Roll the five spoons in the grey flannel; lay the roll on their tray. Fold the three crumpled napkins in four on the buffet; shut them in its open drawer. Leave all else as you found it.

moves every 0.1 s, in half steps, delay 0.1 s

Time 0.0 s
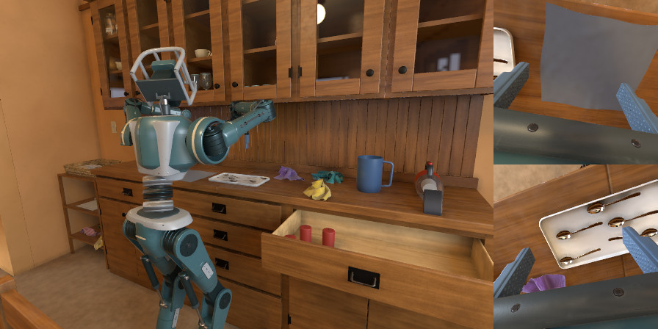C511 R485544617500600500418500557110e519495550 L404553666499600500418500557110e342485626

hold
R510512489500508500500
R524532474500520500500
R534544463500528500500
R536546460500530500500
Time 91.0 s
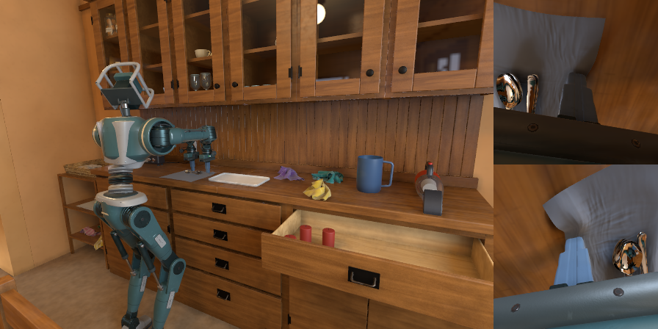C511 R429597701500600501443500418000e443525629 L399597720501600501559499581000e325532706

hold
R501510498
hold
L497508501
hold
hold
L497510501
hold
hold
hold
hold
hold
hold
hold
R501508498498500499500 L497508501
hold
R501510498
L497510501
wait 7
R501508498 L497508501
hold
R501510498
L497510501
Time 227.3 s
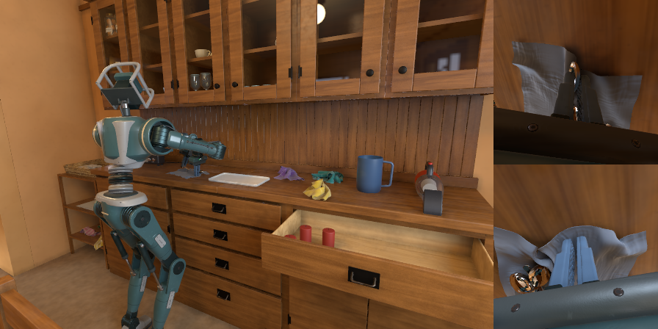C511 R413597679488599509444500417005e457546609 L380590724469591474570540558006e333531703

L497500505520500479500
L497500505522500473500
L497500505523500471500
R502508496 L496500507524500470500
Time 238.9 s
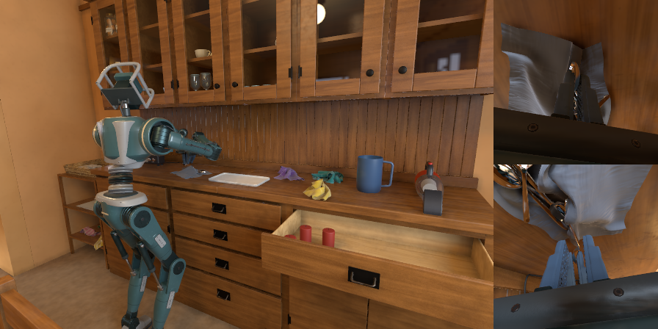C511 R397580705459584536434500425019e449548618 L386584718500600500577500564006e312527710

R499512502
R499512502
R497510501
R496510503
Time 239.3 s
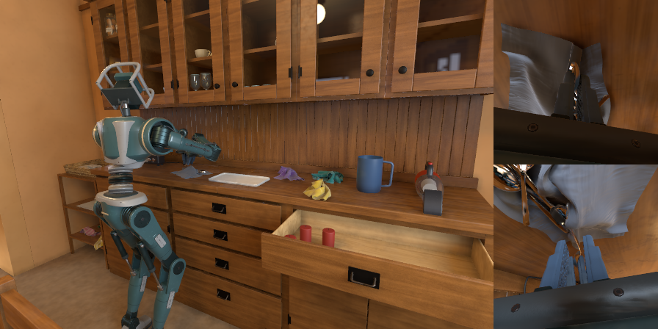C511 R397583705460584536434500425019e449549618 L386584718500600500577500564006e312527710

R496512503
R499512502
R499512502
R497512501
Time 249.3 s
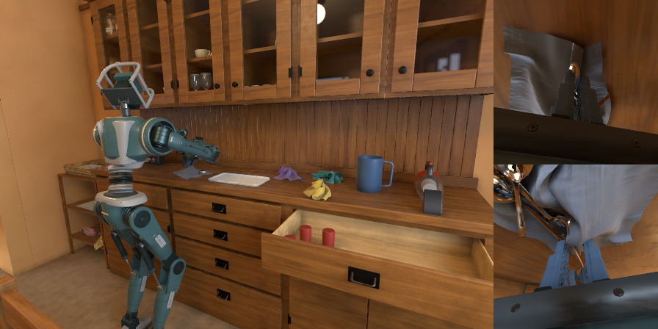C511 R396588706460584536434500425017e447552618 L387584718500600499577501564006e312527710

R500500500499500502497
hold
R500500500500500500497
hold
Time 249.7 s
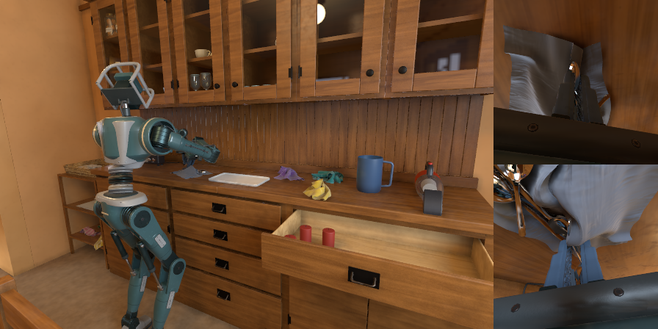C511 R396588706459584536434499425012e447552618 L387584718500600499577501564006e312527710

R500500500500500500497
hold
hold
hold
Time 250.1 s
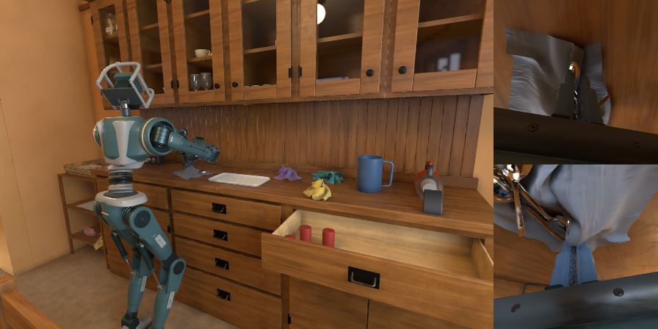C511 R396588706459584535434499425004e447552618 L387584718500600499577501564006e312527710

hold
R500500500500500500496
hold
hold
hold
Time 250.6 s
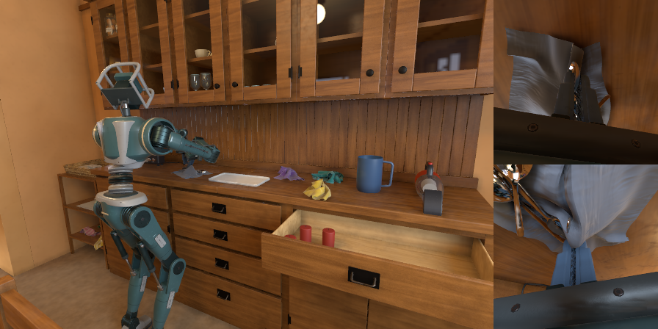C511 R396588706458584535434499425003e447552618 L387584718500600499577500564006e312527710

hold
R502500501501502498509
hold
R502500501501502498509
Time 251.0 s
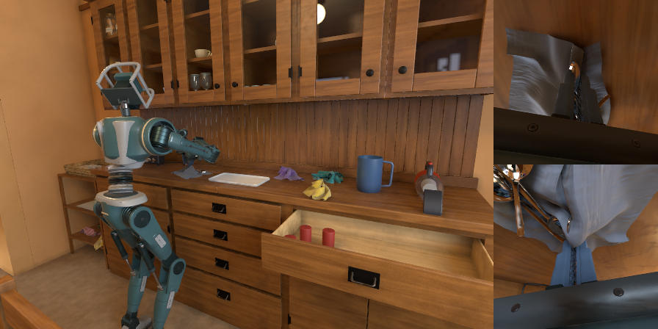C511 R396588706459584535434499425004e447552618 L387584718500600499577500564006e312527710

R503500499
R504500496
R508502493
R511502492500500500509
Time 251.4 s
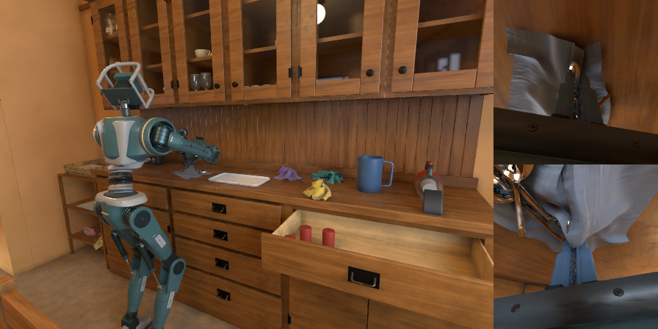C511 R396588706459584536434500425004e447552618 L387584718500600499577501564006e312527710

R511502492
R511500492
R511500492
R511500492
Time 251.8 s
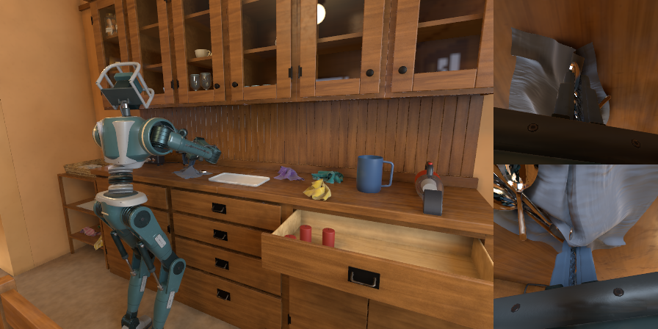C511 R398588704459584536434500425004e449552616 L387584718501600499577500564006e312527710

R511500492
R511502492
R513502491 L496500503501500503500
R515504488
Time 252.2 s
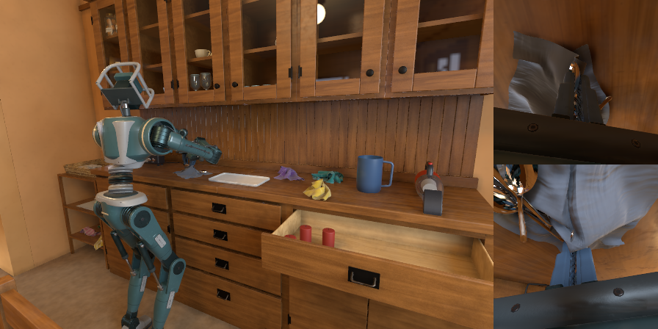C511 R399588703459584536434500425004e450552615 L387584717501600498577501564006e312527710

R516504486
R516506486
R513502488
R513504487
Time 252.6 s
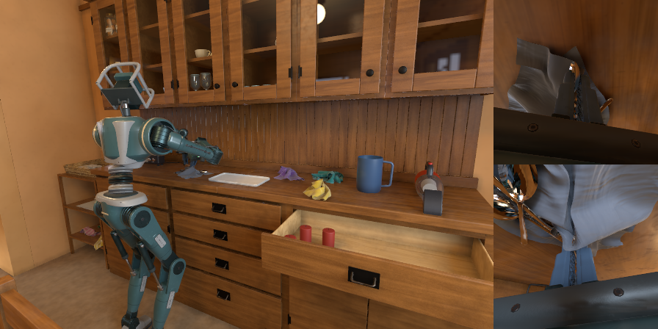C511 R401589701459583536434500425004e451553613 L387584717500600498577501564006e312527710

R514504485
R516506486
R517508484
R517508484
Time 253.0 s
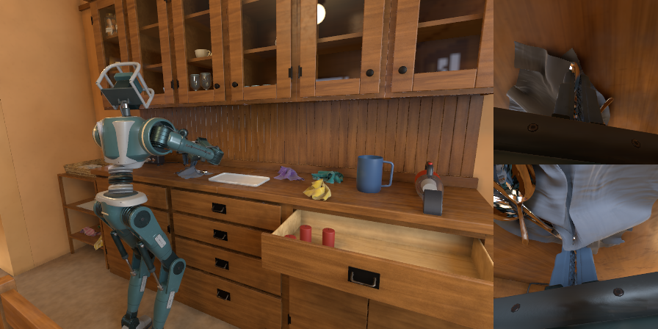C511 R402588700458583537434500425004e453553611 L388585716501600498577501564006e313527710

R499500502500500500500 L499500502500500500500
hold
hold
L500498500
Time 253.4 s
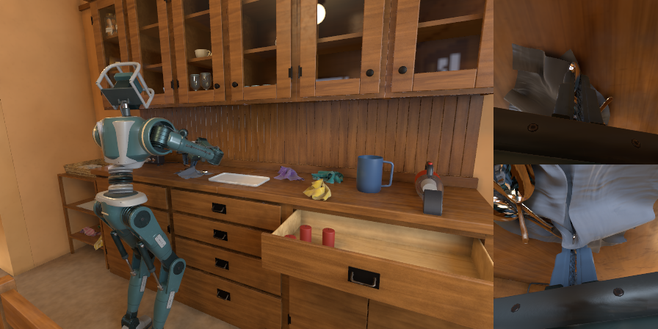C511 R402588700458583537434500425004e453553611 L388585716501600497577501564006e313527710

hold
hold
hold
R501500498
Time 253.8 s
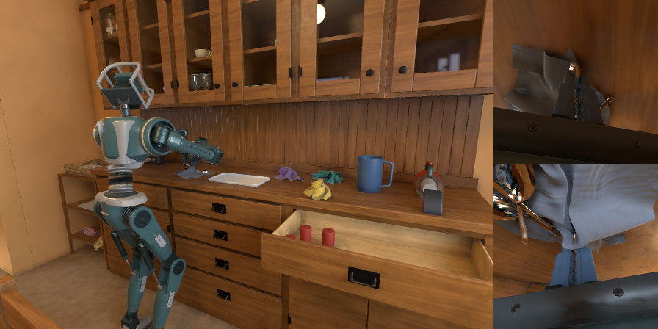C511 R402588700458583537434500425004e453553611 L388585716501600497577501564006e313527710

R504500496
R506500492
R507502490
R510502489
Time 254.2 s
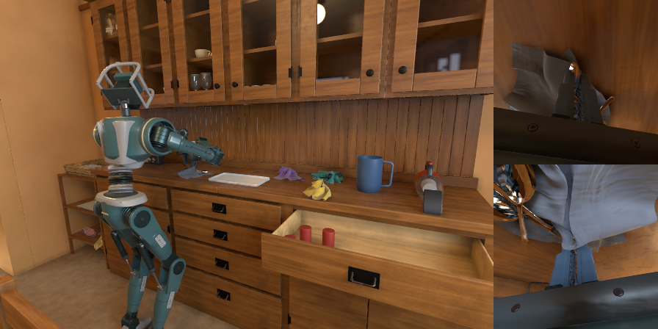C511 R402588699458582538434500425004e453553610 L388585716501600497577501564006e313527710

R511502488
R512502486
R514504485496500498509
R516506486
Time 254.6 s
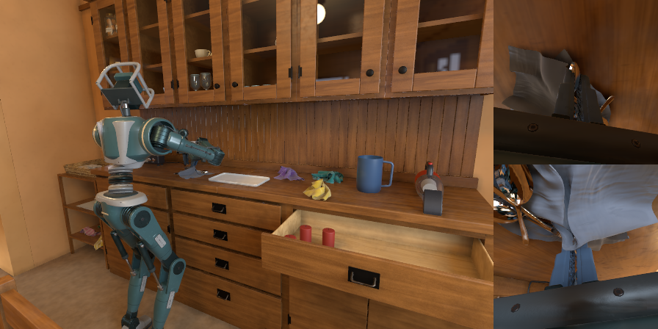C511 R403588698457582538434501425005e454553608 L389585715502600496577501563006e313528710

R517506484
R518506482497500496509
R518506482
R517506484496500496509
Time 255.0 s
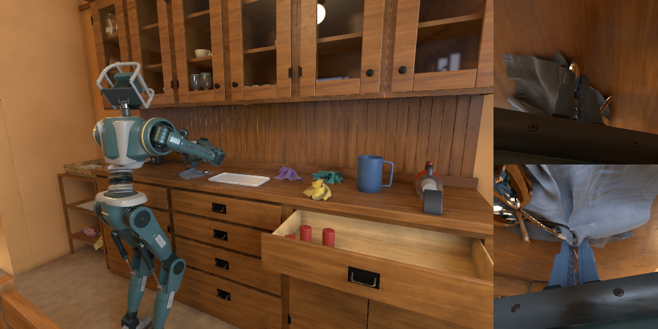C511 R404588697457582539434501425007e455554607 L389585714502600496577501563006e313528709

hold
R512504490496500498509
hold
R509504491496500498509
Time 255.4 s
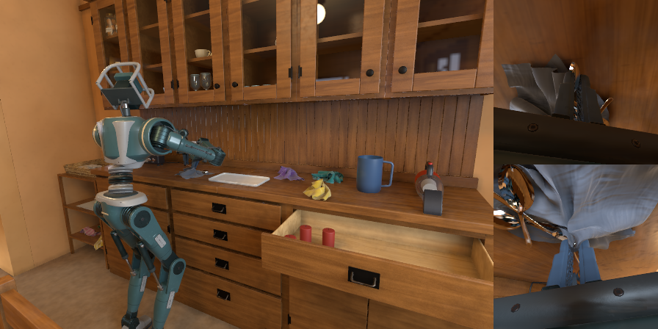C511 R405588696457582538434501425009e456554606 L389585715501600496577501563006e313528710

hold
R507504495499500497509
hold
hold
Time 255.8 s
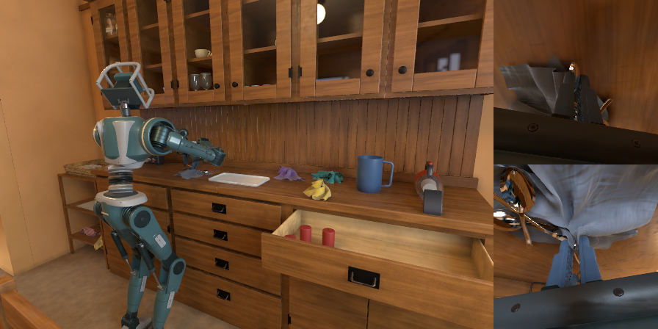C511 R405588696458582538434501425010e456554605 L389585715501600497577501564006e313527710

R505504494496500498500
L494498508
L492498512
L489498512
L486498515
L488498514
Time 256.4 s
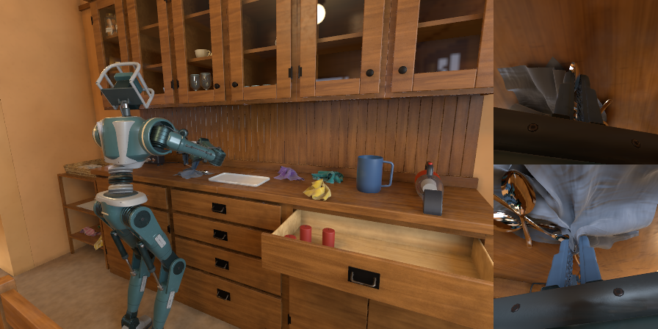C511 R406588695458582538434501425010e456554605 L388585716501600497577501564006e313527710

L488498514
L489498512
L489498512
L490498511
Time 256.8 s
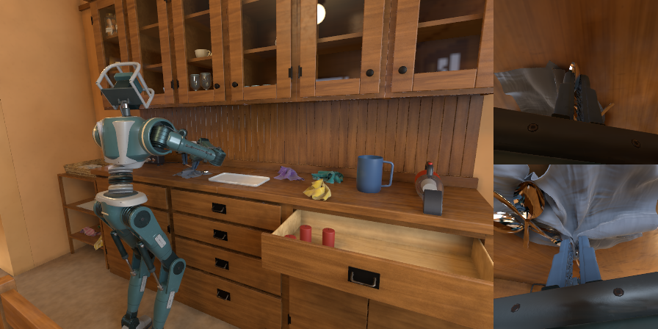C511 R406588695458583538434500425009e456554605 L386585718501600497577501564006e311527710

R500498500500498500497 L491498509
L494498508
L495498506
R500500500500500500497 L496500504
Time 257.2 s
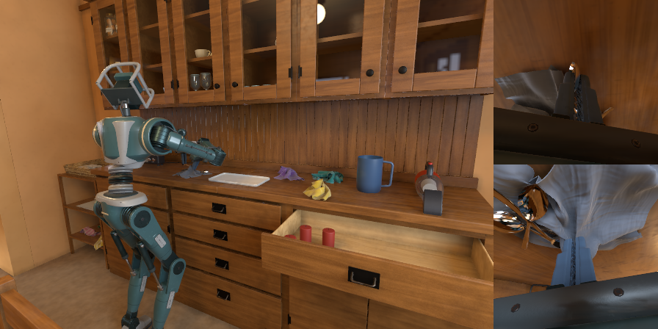C511 R406588695458583537434500425001e456553605 L384584720501600498577501564006e309527710

hold
L500500500
L500500500
R500500500500500500540
R504498497499500497540 L497500496
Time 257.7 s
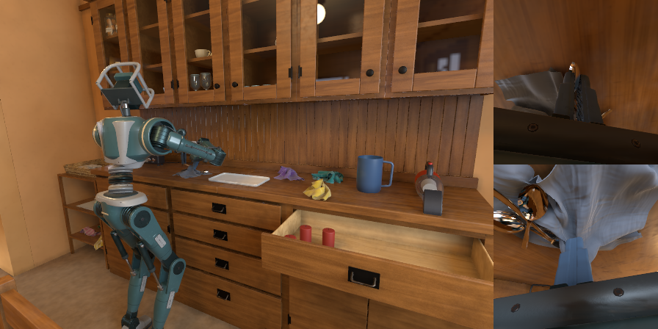C511 R406588695458583537434500425000e456553605 L383584721501600497577501564006e309527710

R505494494497498496540 L494498495
R510488489493496492540 L489496490
R517482484490494488540 L487494487
R521478481489494486535 L483494485
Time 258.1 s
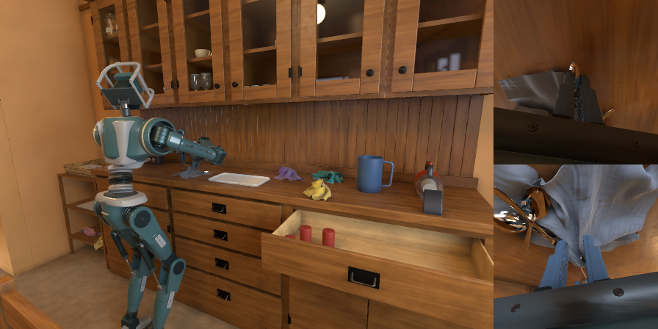C511 R407587694460585534435501424024e457552606 L382584720501600498577501564006e307527710

R522476478488494485500 L480494481
R522476478486494484500 L479494480
R524474479487492482500 L479494480
R522476479488492485500 L482494482
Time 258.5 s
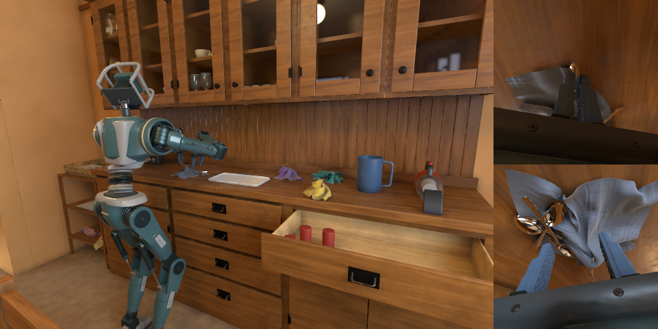C511 R412582689469592525439500421059e458545608 L378583716501600498577501564006e303527710

R518480482488494487500 L486494484
R515486488492496489500 L488496487
R509490491495496493500 L491496491
R504494496
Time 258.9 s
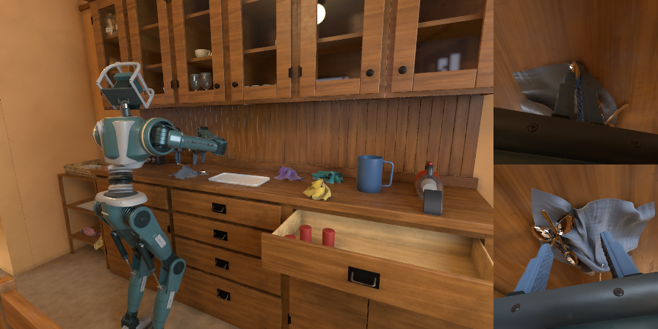C511 R416578685477596516443500418059e459540610 L375581712501600498577501564006e299527710

hold
hold
hold
R496502500502502501496
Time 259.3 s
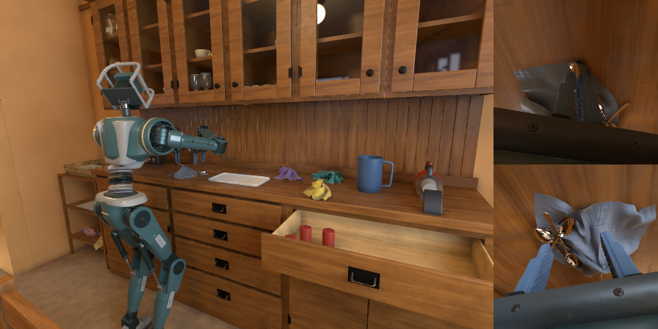C511 R417577685478597514444500417059e459539610 L374581712501600497577501564006e299527710

R488506501504504504500
R478510500507506508500
R470512501508508511500
R462516501512510513500
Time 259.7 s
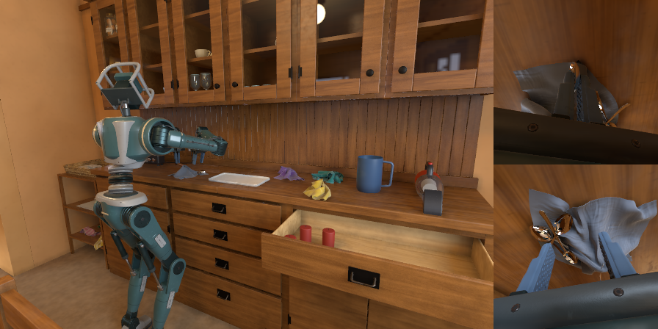C511 R414578685476595518441500419055e459541609 L374581712501600498577501564006e299527710

R453520501514512516500
R448520501517514520500
R448520501517514520500
R457518501512510515500
